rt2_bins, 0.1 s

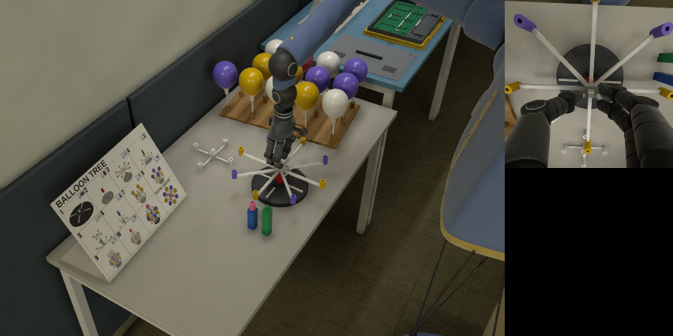R 699 -240 872, 1 0 -100, 18 98 0, 24, tips 0 -22 176, 15 25 178, -15 24 178. Base. Camera 217 1142 2138, 29 -69 -67, -92 -39 -1

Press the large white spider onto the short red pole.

0 126 140 137 128 128 128 182 128 126 128 128 128 128 128 129 128 128 128 128
